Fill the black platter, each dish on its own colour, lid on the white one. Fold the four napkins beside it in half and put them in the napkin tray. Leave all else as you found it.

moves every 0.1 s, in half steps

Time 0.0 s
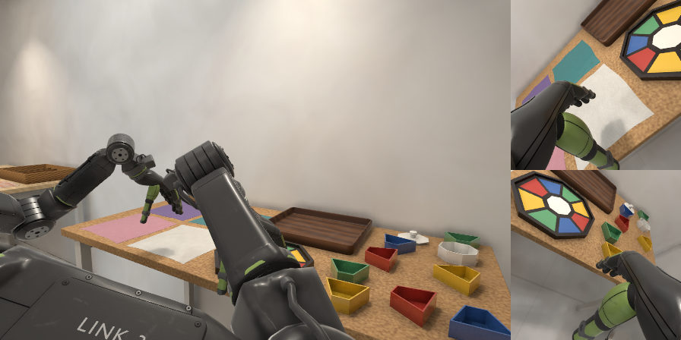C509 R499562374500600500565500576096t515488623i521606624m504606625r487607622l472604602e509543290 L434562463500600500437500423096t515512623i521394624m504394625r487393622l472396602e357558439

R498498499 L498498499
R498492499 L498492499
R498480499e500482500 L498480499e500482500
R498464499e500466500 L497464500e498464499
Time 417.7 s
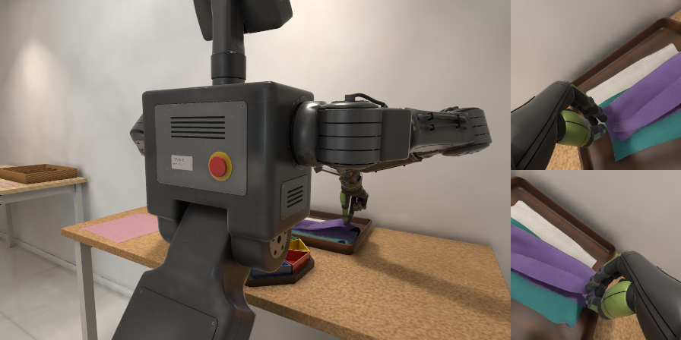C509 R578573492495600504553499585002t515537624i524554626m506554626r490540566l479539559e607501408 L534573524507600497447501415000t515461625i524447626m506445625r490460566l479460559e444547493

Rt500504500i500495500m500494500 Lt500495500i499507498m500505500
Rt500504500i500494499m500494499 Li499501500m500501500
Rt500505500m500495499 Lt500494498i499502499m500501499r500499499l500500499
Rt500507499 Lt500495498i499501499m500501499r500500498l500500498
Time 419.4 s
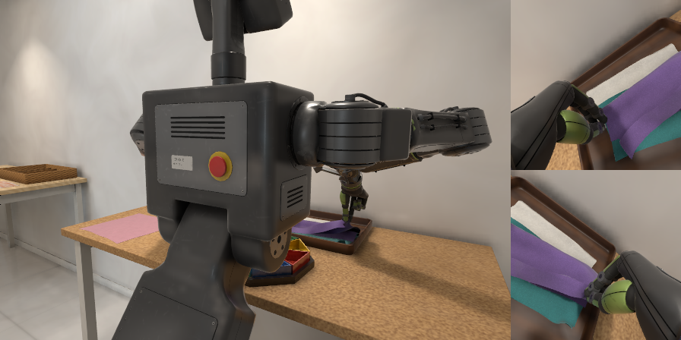C509 R578573492495600504553499585000t515542625i523546624m506551627r490541557l478541552e607501408 L534573524507600497447501415000t515457624i524449625m506448625r490459561l478460555e444547493

Rr500501499l500501499
hold
Ri495484492r499501499
Rr499501499
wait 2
R502494503 L502494503
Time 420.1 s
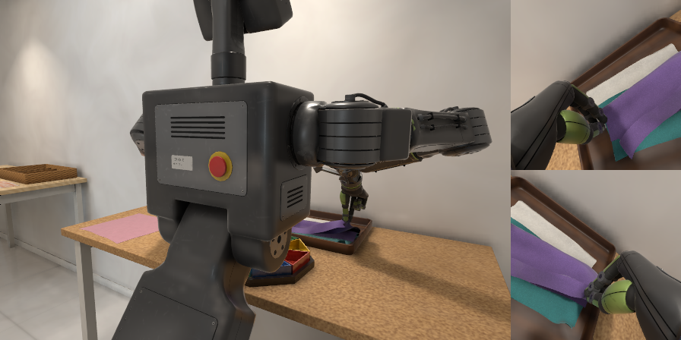C509 R578573492495600504553499585000t515542625i523546624m506551627r490543556l478542551e607501408 L534573524507600497447501415000t515457624i524449625m506448625r490459561l478460555e444547493

R504492507 L504490507
R506488510 L507486512
R508486514 L508486514
R508482516502500499500 L509484515502500499500
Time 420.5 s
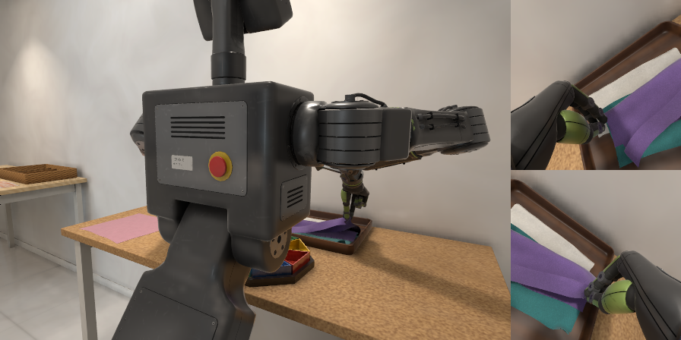C509 R580572495495600504553499585000t515542625i523546624m506551627r490543556l478542551e607500409 L536571526507600497447501415000t515457624i524449625m506448625r490459561l478460555e446545494

R509482518e493488511 L509482515
R511482517502500499500 L511480517
R511482517502500499500 L511482517502500499500e512484509
R511482517502500499500 L511482517
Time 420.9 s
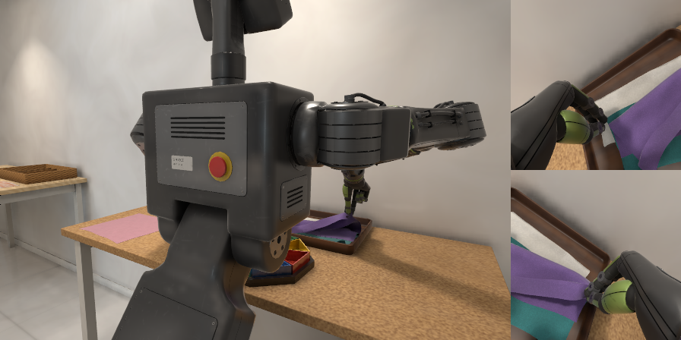C509 R582569498496600505553498585000t515542625i523546624m506551627r490543556l478542551e606497410 L538568530507600498447502415000t515457624i524449625m506448625r490459561l478460555e449543495

R512484519 L511484517
R512486519502500499500 L512486519
R510486520503500498500 L512486519502500499500
R510486520 L513488520
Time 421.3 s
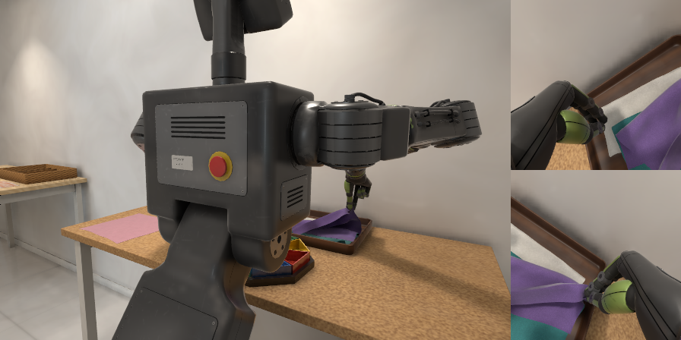C509 R585566503497600506553497585000t515542625i523546624m506551627r490543556l478542551e605497412 L541565535508600499447503415000t515457624i524449625m506448625r490459561l478460555e452540497

R513488520 L511488521502500499500
R513490520 L511490521
R510492520502500499500 L512490519502500499500
R511492517 L511490517
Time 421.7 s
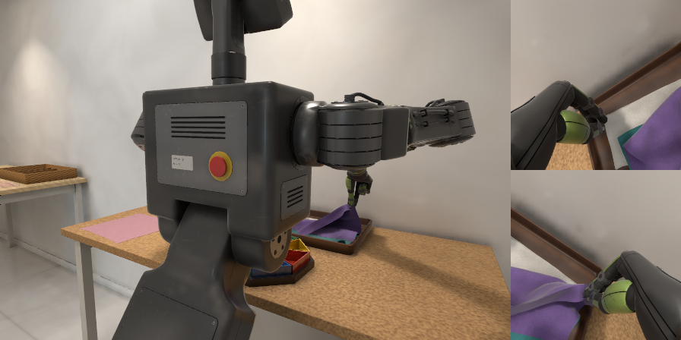C509 R588564508497600507553496585000t515542625i523546624m506551627r490543556l478542551e603496415 L544563539508600499447504415000t515457624i524449625m506448625r490459561l478460555e456538497

R509492515 L509492515502500499500
R507492512 L507494512
R503494508 L505494509502500499500
R502496503
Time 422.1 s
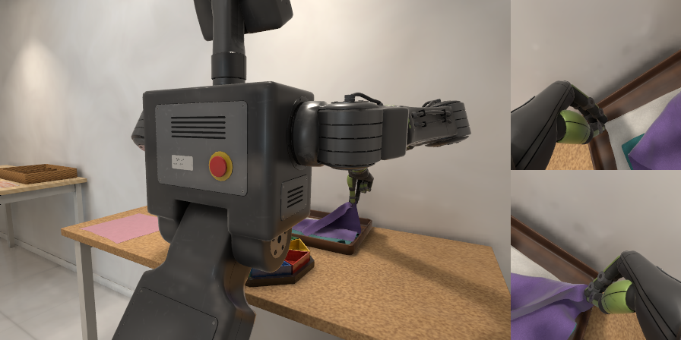C509 R590563511497600507553495585000t515542625i523546624m506551627r490543556l478542551e602496416 L545562543508600500447505415000t515457624i524449625m506448625r490459561l478460555e458537498

hold
hold
hold
L496502493500496500500
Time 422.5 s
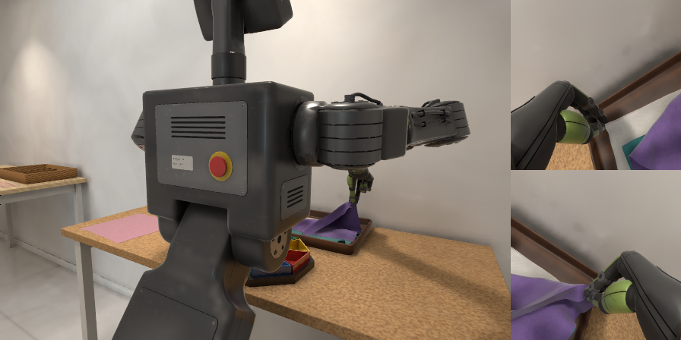C509 R590563512497600507553495585000t515542625i523546624m506551627r490543556l478542551e602496416 L545562543509600500447505415000t515457624i524449625m506448625r490459561l478460555e458537498

L493508488499494498500t500501499i500498500m500497500r500500501l501500501
L489514483499492498500t500513501i501487501m500487501r500500502l501500502
L489516479497488499500t500523501i501479501m500482501r500500505l500500504
L487520475497486499500t500522500i500482500m500481500
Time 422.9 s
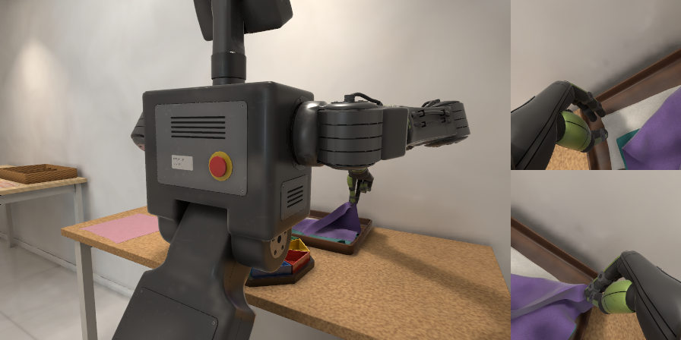C509 R590563512497600507553495585000t515542625i523546624m506551627r490543556l478542551e602496416 L543566539509600500454504411025t515473625i525433626m507433626r490459564l479461558e457540496

L487520475496486498500t500514499i499486499m500487499
L487522475496486498500
L487520475496486498500m500498500
L488520472497486499500
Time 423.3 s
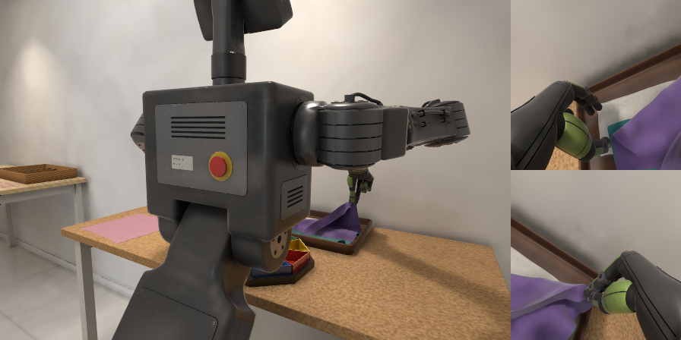C509 R590563511497600507553495585000t515542625i523546624m506551627r490543556l478542551e602496416 L541571534511599498464502407044t515482624i524424625m507424625r490459566l478460559e454544494

L490520473499484498500
L495520470498482497500
L500518469496480498500e510514489
L506514468497480499500e517510489
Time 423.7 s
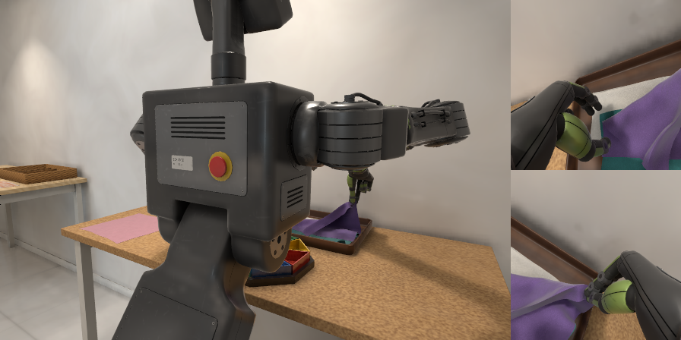C509 R590563511497600507553495585000t515542625i523546624m506551627r490543556l478542551e602497416 L540575528513599498477501403044t515483624i524423625m507424625r490459566l478460559e455548491

L511512468499480498500
L513512468499480498500
L513512468499480498500
L514512470499480498500
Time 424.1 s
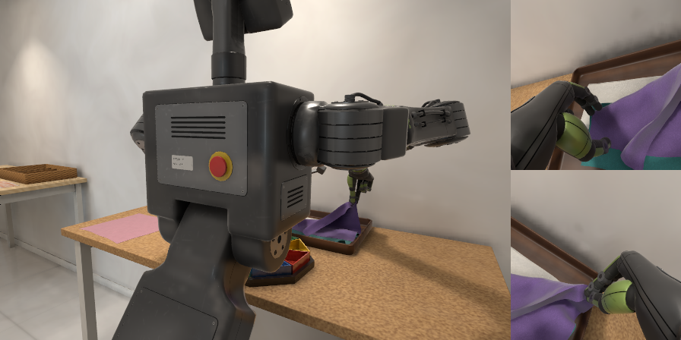C509 R590563511497600507553495585000t515542625i523546624m506551627r490543556l478542551e602496416 L543578522515599499492501400044t515483624i524423625m507424625r490459566l478460559e460551488

L514514470499482498500
L514516470499484498500
L513516471499486498500
L511514477500490500500
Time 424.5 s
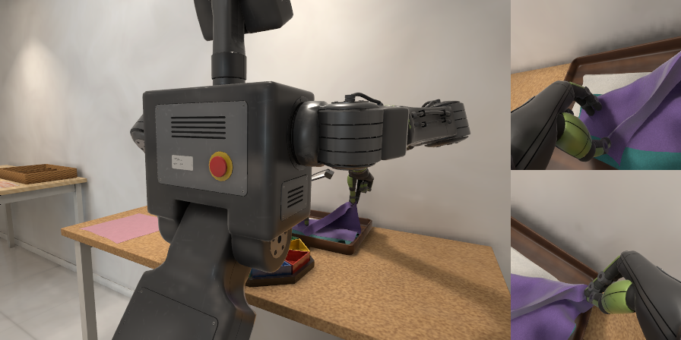C509 R590563511497600507553495585000t515542625i523546624m506551627r490543556l478542551e602496416 L547582516516599500503500400044t515483624i524423625m507424625r490459566l478460559e465554484

L509514480500492500500
L507512484500494500500
L504510488
hold
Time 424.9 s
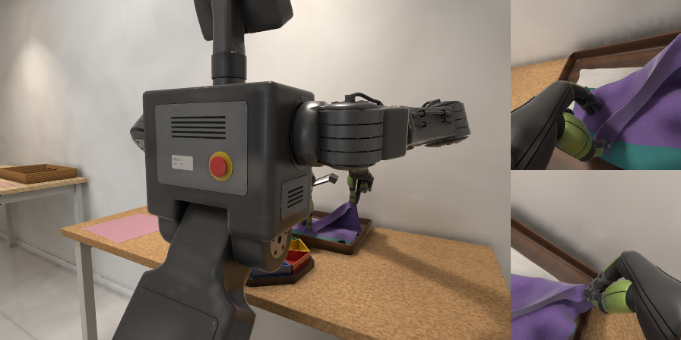C509 R590563511497600507553495585000t515542625i523546624m506551627r490543556l478542551e602496416 L549585513516599501507500400044t515483624i524423625m507424625r490459566l478460559e468555481

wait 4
L497496499
hold
hold
hold
L497502499
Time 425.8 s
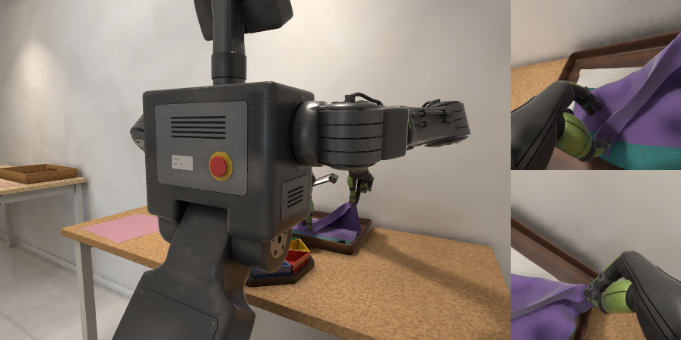C509 R590563511497600507553495585000t515542625i523546624m506551627r490543556l478542551e602496416 L548584513516599501507500400044t515483624i524423625m507424625r490459566l478460559e468555481

L499508498
L499512498500498500500
L499510498
L499506498
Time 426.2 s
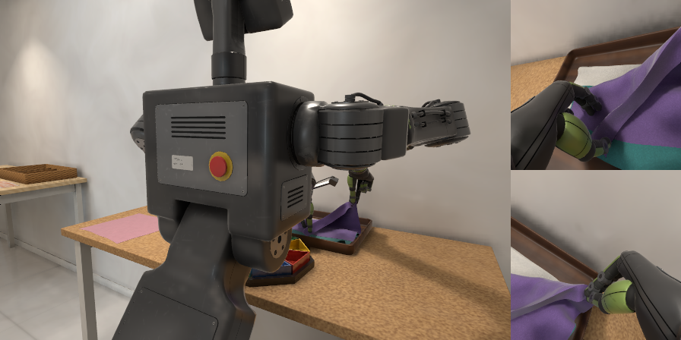C509 R590563511497600507553495585000t515542625i523546624m506551627r490543556l478542551e602496416 L548587513516599501508500400044t515483624i524423625m507424625r490459566l478460559e468556480

hold
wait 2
Lt500495500i500505500m500505500
hold
Lt500495500i500505500m500505500
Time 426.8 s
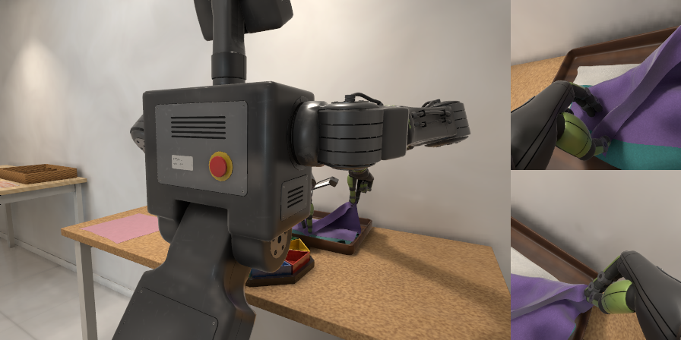C509 R590563511497600507553495585000t515542625i523546624m506551627r490543556l478542551e602496416 L549587513516599501508500400039t515480624i524426625m507426625r490459566l478460559e468556480

Lt500496500i500505500m500505500
Lt500497500i500505500m500505500
Lt500497500i500505500m500505500
Lt500496500i500505500m500505500
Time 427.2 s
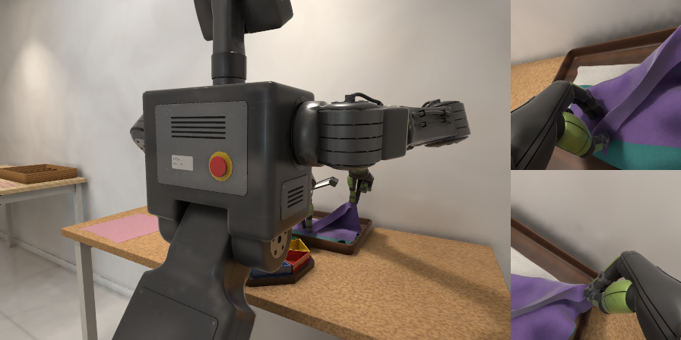C509 R590563511497600507553495585000t515542625i523546624m506551627r490543556l478542551e602496416 L549587513516599501508500400027t515475624i524433625m507434625r490459566l478460559e468556480

Lt500496500i500505500m500505500
Lt500496500i500505500m500505500
Lt500496500i500505500m500505500
Lt500496500i500505500m500505500
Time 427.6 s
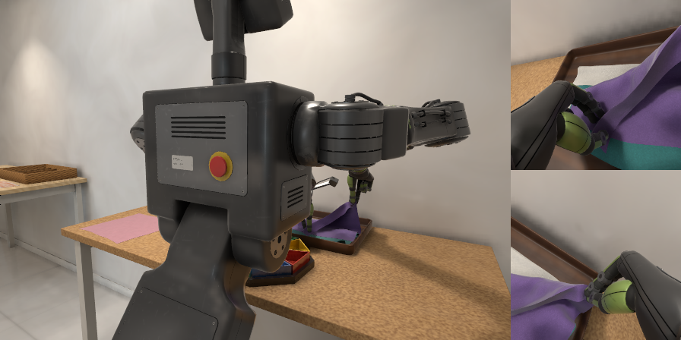C509 R590563511497600507553495585000t515542625i523546624m506551627r490543556l478542551e602496416 L549587513516599501508500400017t515471624i524439625m507439625r490459566l478460559e468556480

Lt500496500i500505500m500505500
Lt500496500i500505500m500505500
Lt500496500i499506500m500505500
Lt500496500i499506500m500505500
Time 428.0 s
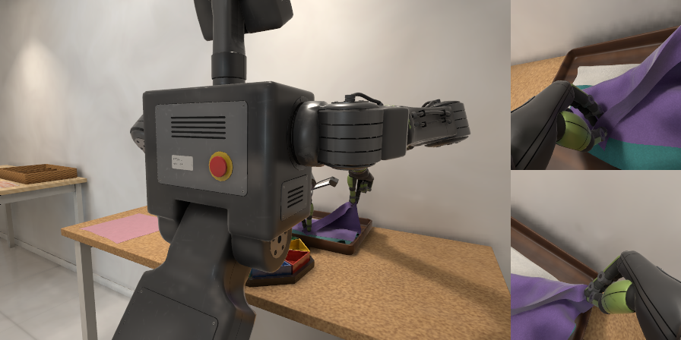C509 R590563511497600507553495585000t515542625i523546624m506551627r490543556l478542551e602496416 L549587513516599501508500400005t515466624i524446626m507446625r490459566l478460559e468556480

Lt500495500i500506499m500505500
Lt500495500i500506499m500506500
Lt500495500
Lt500493499
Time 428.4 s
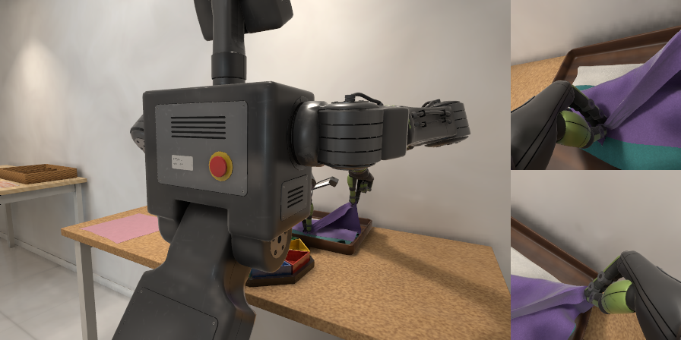C509 R590563511497600507553495585000t515542625i523546624m506551627r490543556l478542551e602496416 L549587513516599501508500400000t515464625i524451625m507450627r490459566l478460559e468556480

Lt501490497i498503499m499506497
Lt502476491i496510496m498513493r500500498l501500498
Lt504464482i494516492m497519488r500500497
Lt505461479i494518491m497520487l501500497
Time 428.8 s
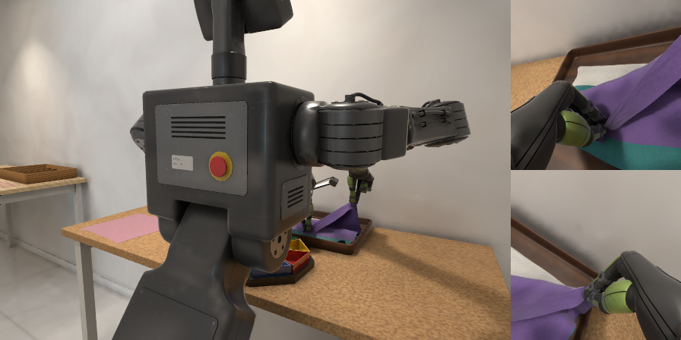C509 R590563511497600507553495585000t515542625i523546624m506551627r490543556l478542551e602496416 L549587513516599501508500400000t514462625i524452625m505452626r490459564l479460558e468556480

Lr500500497
Lr500500497l500500498
Ll500500498
Lr500500497l500500498
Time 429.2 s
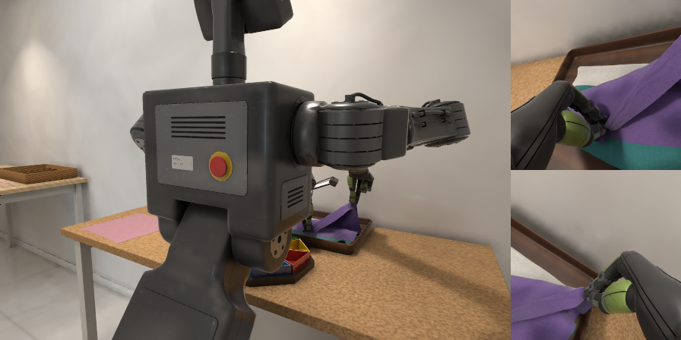C509 R590563511497600507553495585000t515542625i523546624m506551627r490543556l478542551e602496416 L549587513516599501508500400000t515461625i525452625m507452626r491459561l479460555e468556480

Ll500499498
Lr499499497l500499498
L497496499500504500500l500499498
L495492503500508500500r500499498
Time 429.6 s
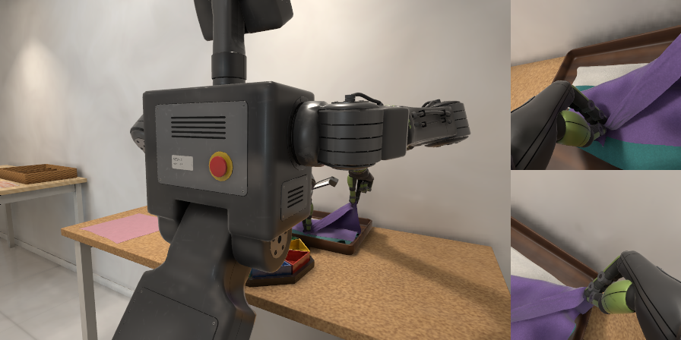C509 R590563511497600507553495585000t515542625i523546624m506551627r490543556l478542551e602496416 L548587513516599501506500400000t515461625i525452625m507452626r490459557l479459552e467556480

L495488508500512500500r500499498l500499499
L496484512500516500500l500499499
L495482515500520500500r500499499e480486522
L495480515500522500500e480484524
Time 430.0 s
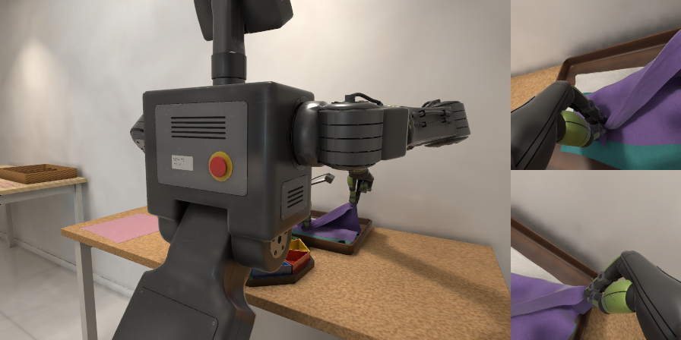C509 R590563511497600507553495585000t515542625i523546624m506551627r490543556l478542551e602497416 L548584515515599499495500400000t515461625i525452625m507451626r490458556l478458551e464555483

R499498498501500502500 L495478515500522500500
L496478517500522500500
R498498497 L495478519500520500500
L494480518502518499500
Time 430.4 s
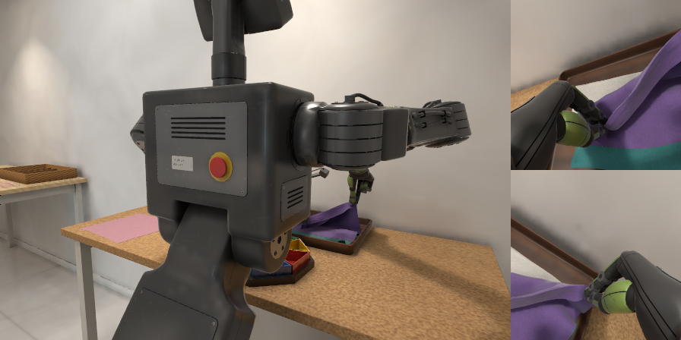C509 R590563511496600508553495585000t515542625i523546624m506551627r490543556l478542551e602497416 L547580519515599497479500402000t514461625i524452625m507451627r490457556l478458551e460552488

L494480518502518499500
R497498499503500501500 L497480518502516499500
L497480521501516502500
L495480519501516502500
